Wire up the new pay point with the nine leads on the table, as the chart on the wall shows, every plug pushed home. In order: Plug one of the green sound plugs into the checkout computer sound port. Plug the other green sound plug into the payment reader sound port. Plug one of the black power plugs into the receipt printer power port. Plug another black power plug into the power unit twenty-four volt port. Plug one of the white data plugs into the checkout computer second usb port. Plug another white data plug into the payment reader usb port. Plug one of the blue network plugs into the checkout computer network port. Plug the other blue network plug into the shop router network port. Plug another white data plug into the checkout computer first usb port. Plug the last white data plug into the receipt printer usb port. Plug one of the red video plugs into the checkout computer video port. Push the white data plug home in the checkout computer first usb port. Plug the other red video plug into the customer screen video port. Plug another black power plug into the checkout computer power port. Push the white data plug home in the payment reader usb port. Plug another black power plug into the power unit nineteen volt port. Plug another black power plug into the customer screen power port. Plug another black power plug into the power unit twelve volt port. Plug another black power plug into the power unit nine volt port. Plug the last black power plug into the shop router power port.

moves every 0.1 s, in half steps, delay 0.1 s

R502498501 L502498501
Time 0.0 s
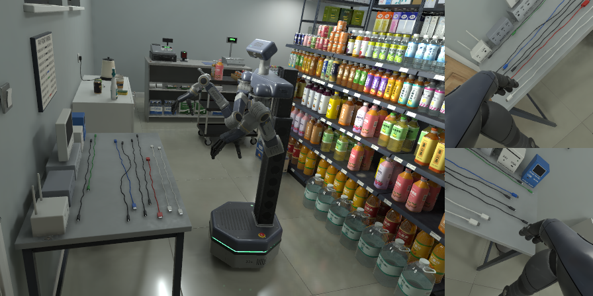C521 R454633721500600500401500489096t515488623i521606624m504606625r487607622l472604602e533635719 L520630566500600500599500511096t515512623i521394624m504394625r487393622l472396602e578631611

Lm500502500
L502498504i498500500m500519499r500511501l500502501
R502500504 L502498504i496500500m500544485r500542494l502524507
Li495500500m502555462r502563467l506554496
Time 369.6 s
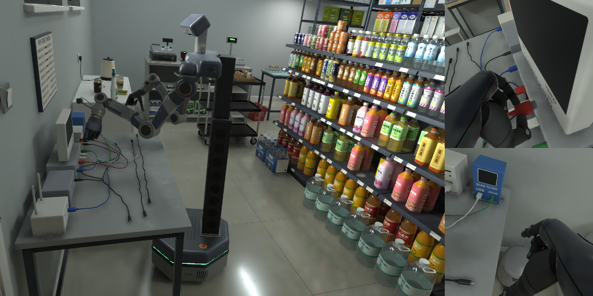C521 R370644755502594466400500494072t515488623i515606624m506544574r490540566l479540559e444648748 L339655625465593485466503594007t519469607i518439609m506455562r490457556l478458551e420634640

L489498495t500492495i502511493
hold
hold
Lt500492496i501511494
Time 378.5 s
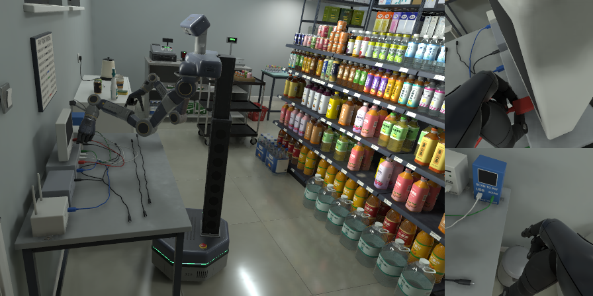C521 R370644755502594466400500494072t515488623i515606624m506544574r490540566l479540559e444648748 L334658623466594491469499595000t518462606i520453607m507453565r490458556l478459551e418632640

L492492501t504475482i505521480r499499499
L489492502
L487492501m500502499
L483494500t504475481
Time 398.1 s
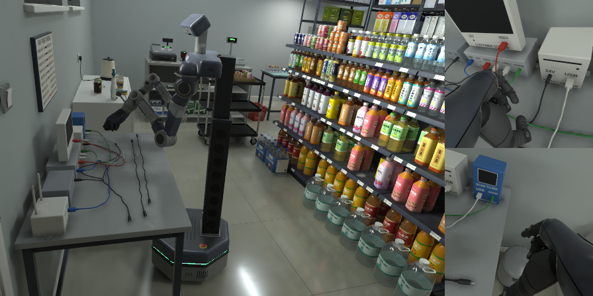C521 R370644755502594466400500494072t515488623i515606624m506544574r490540566l479540559e444648748 L362656670470593520554500584011t517472606i517435608m506456574r490460566l479461559e446647641

L515564533500536500500
L517566534502536501500
L518566533502536501500
L516560529500532500500
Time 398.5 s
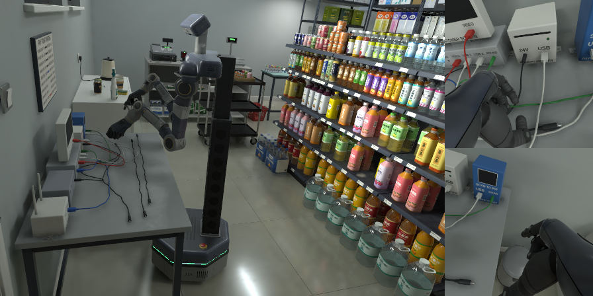C521 R370644755502594466400500494072t515488623i515606624m506544574r490540566l479540559e444648748 L365671678477593527575499566011t517472606i517435608m506456574r490460566l479461559e458650638

L510536517500520500500
L504510505
hold
hold
hold
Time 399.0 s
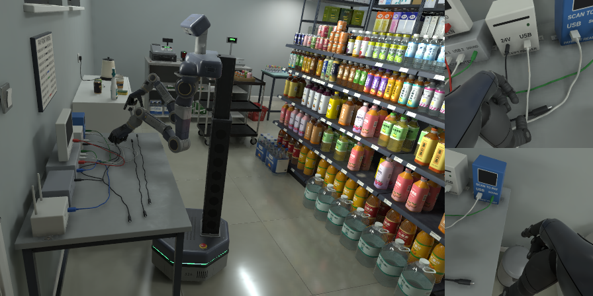C521 R370644755502594466400500494072t515488623i515606624m506544574r490540566l479540559e444648748 L366675681479593529581499559011t517472606i517435608m506456575r490460566l479461559e461650638

L488506513500502500500t500496500i500504500
L472512529499504502500t500495500i500505500
L465514534499504502500
L467514533502504501500i500505500
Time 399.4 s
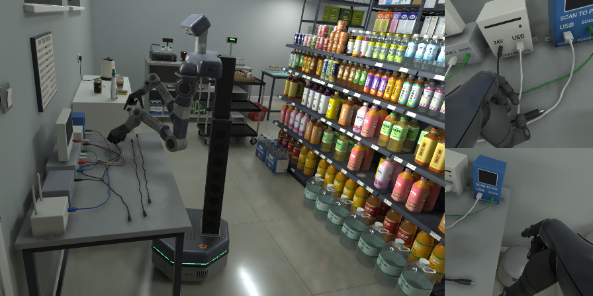C521 R370644755502594466400500494072t515488623i515606624m506544574r490540566l479540559e444648748 L361678686480594529582500557005t517467606i518439608m506456574r490460566l479461559e454649639

L467512533502504501500i500505500
L471514531500504500500t500499500i500505500e455490504
L479520522t501498500i501505500
L489524509502502501500t500497500i501505500
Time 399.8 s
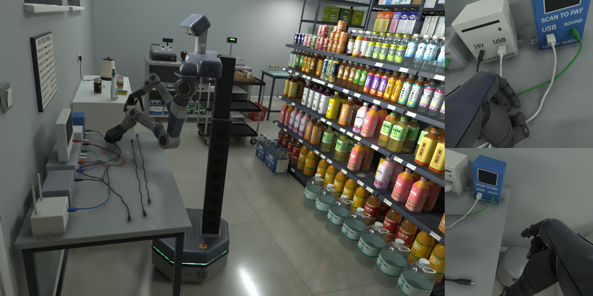C521 R370644755502594466400500494072t515488623i515606624m506544574r490540566l479540559e444648748 L354682692481594529583500555000t517466606i519444608m506456574r490460566l479461559e446647640

L498524503t500497500i501505499
L504520501t500497500i501505499
L512514504t500497500i500505499
L519512508t500497501i500504499
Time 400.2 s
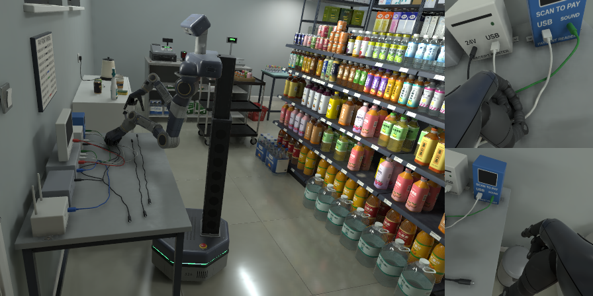C521 R370644755501594466400499494072t515488623i515606624m506544574r490540566l479540559e444648748 L354685693480593531584500555000t518461605i520450607m506456574r490460566l479461560e446648640

L523510512t499497501
L528512515
L528512515t500496501
L529512514
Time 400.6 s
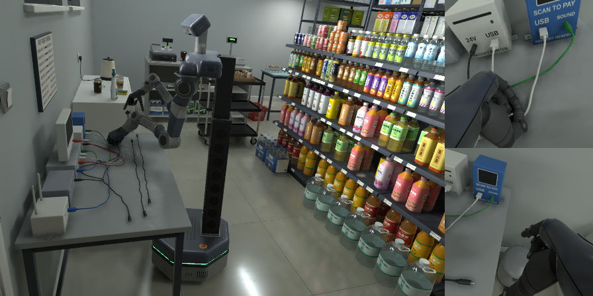C521 R370644755502594466400500494072t515488623i515606624m506544574r490540566l479540559e444648748 L358684696479593531584501555000t518459606i519448608m506456574r490460566l479461560e448648640

L531512508t499496500
L530514499t499496500
L529514491t498496500i500502499
L530514482t499496497i501507496m500500499
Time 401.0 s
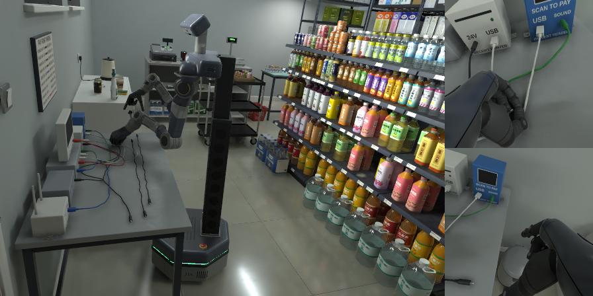C521 R370644756502594466400500494072t515488623i515606624m506544574r490540566l479540559e444648748 L361684696479593531584501554000t519456607i519446609m506456574r490460566l479461560e451649640

L529514477t501487490i504516489m500500497r500499498l500500498
L525512476t503479482i506524481r500500497
L516498484t503477480i506524479m500500497r500500497l501500497
L508484489t503477481i506523480m500500498r500500498
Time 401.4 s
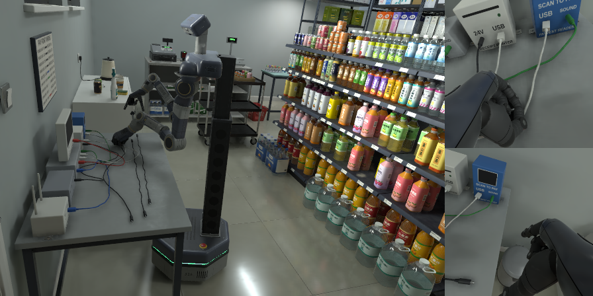C521 R370644755502594466400500494072t515488623i515606624m506544574r490540566l479540559e444648749 L365684693480593530584500554000t519456606i519448608m506456571r490460563l479461557e456650639

L503474482t502485488i504516487m500500499l501500499
L501474474t500501497i501500496m500500502r500500502l500500502
L502476467t499513500i499488499r500499503
L501478461t498515502i498487500
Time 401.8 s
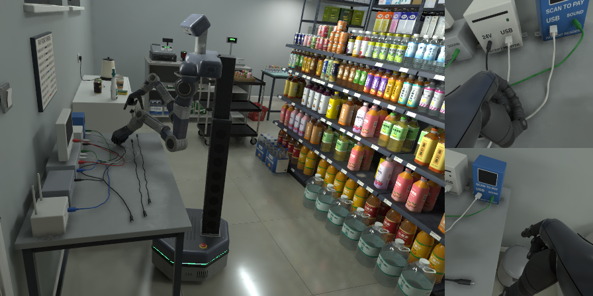C521 R370644755502594466400500494072t515488623i515606624m506544574r490540566l479540559e444648749 L365679688480593530584500554000t519459604i519445606m507456572r490460564l479461558e458650638

L501478461m500500502r500500502l500500502
L501480464t499506501
L501488478t500502499
hold
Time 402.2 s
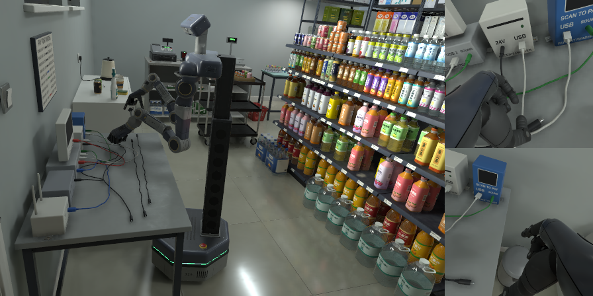C521 R370644755502594466400500494072t515488623i515606624m506544574r490540566l479540559e444648749 L365675681480593531584500554011t517472607i517435608m507456574r490460566l479461560e461650637

hold
hold
hold
hold
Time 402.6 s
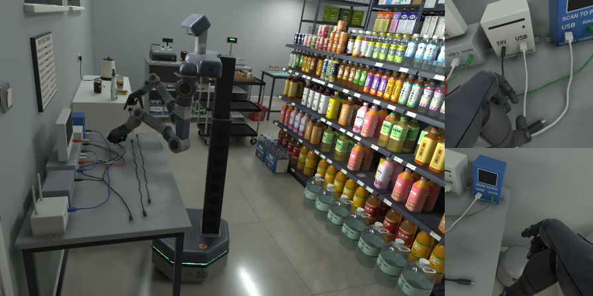C521 R370644755502594466400500494072t515488623i515606624m506544574r490540566l479540559e444648749 L365675681480593530584500554011t517472606i517434608m507456574r490460566l479461560e461650638

hold
hold
hold
hold
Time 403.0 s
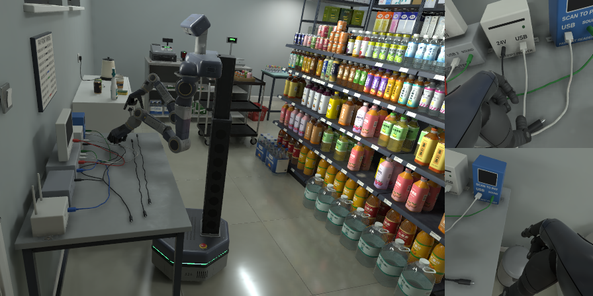C521 R370644755502594466400500494072t515488623i515606624m506544574r490540566l479540559e444648749 L365675681480593530584500554011t517472606i517434608m507456574r490460566l479461560e461650638

hold
hold
hold
hold
